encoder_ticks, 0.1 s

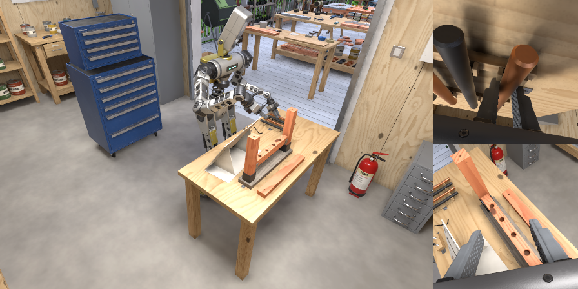R joints 59 45 -23 82 -89 93 -40, 545 -258 1140, 30 66 -69, 91 -42 0, 62. L joints -34 17 27 98 -126 38 -38, 290 438 725, 66 0 -75, -1 100 0, 17. Torso joints 466. Base. Camera 1206 -1370 1860, -53 60 -59, 74 68 2
2716,2561,1789,2978,1039,3108,1590,62,1662,2242,2355,3165,618,2483,1615,17,466,0,0,2048

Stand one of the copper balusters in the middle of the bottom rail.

2716,2561,1790,2978,1039,3108,1590,62,1657,2243,2360,3179,612,2493,1626,0,466,0,0,2048
